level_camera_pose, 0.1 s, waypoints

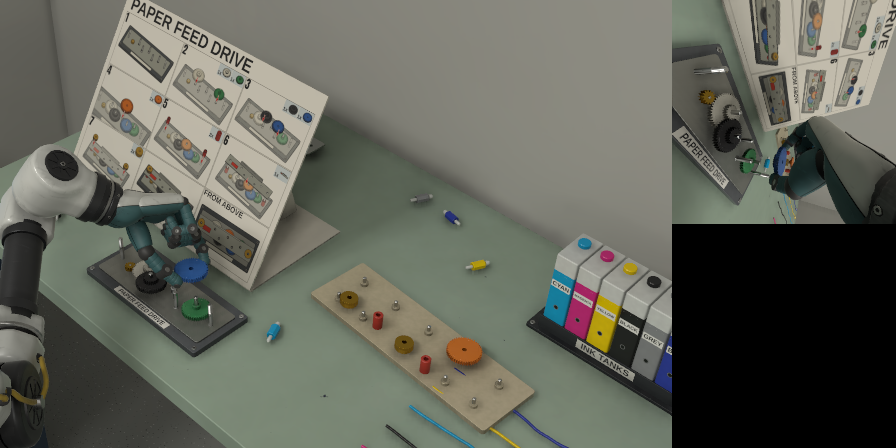R -155 960 1076, 57 71 -42, 61 -3 79, 24, tips 15 20 124, 15 72 126, 7 45 62, -10 42 56, -22 42 51. Base. Camera 1042, 3 63 78, 100 -5 0
R461740519557571458561497579024t500500500i500500500m500500500r500500500l500500500 B500500500

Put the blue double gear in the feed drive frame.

R456744518554571454566498575009t501512498i501489498r500499501l501499500 B500499500
